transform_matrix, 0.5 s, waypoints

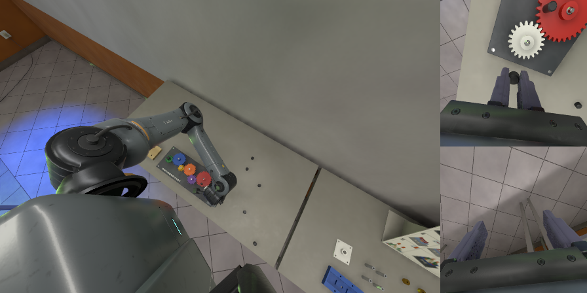R 21 -441 95, 0 0 -100, 0 100 0, 94. L 194 86 100, 0 0 -100, 85 52 0, 18. Base. Head 54 69. Camera 193 45 930, 21 29 -93, 81 -59 0
right matrix: -1.000 0.000 0.001 0.021 0.000 1.000 0.001 -0.441 -0.001 0.001 -1.000 0.095; gripper: 0.094
left matrix: -0.521 0.853 0.003 0.194 0.853 0.521 -0.004 0.086 -0.005 0.001 -1.000 0.100; gripper: 0.018
base: 0.000 0.000 0.000
head: 0.944 1.201

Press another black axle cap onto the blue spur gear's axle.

right matrix: -1.000 0.000 0.000 0.020 0.000 1.000 0.000 -0.440 0.000 0.000 -1.000 0.095
left matrix: -0.521 0.853 0.002 0.161 0.853 0.521 -0.003 0.280 -0.004 0.000 -1.000 0.100; gripper: 0.000
head: 0.941 1.201
